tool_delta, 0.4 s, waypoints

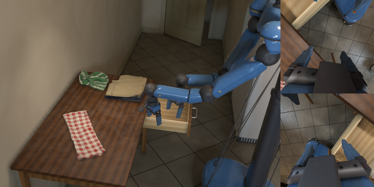R 240 1128 1561, -15 98 -9, -52 0 85, 94. L 117 1128 1484, 15 98 9, 52 0 -85, 94. Base. Camera 2041, 1 54 84, 100 -3 0

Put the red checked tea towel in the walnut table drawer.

R501500501500500500500 L499500500500500500500 B529543490
